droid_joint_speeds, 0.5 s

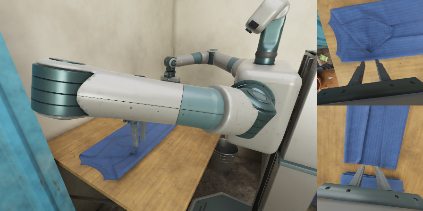R joints 97 52 -97 111 -86 87 -30, 563 -285 97, 0 0 -100, 100 -2 0, 40. L joints 112 47 -115 132 -84 74 -100, 457 221 96, 1 0 -100, -2 -100 0, 40. Torso joints 623. Base. Camera 71 699 538, 47 -78 -41, -86 -51 -1

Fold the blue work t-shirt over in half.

[-0.01, -0.07, 0.01, 0.00, 0.00, 0.00, 0.07, 0.69, 0.00, 0.00, 0.00, 0.00, 0.00, 0.00, 0.00, 0.69, 0.000, 0.000, -0.031, -0.004]
